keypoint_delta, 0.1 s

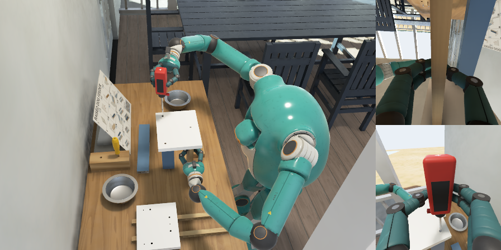R -75 750 1040, -21 17 -96, -98 -1 22, 35, tips 0 -24 144, 12 28 147, -12 28 147. L 48 1050 965, -12 -1 99, -99 0 -12, 11, tips 0 14 145, 12 -14 146, -12 -14 146. Base. Camera 1283, 2 68 73, 100 -4 0

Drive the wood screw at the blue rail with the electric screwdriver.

R501504500486500504516500497t500536481i500469488m500467487 L500499500511500502490500499t500464476i500529485m500529485 B500500500
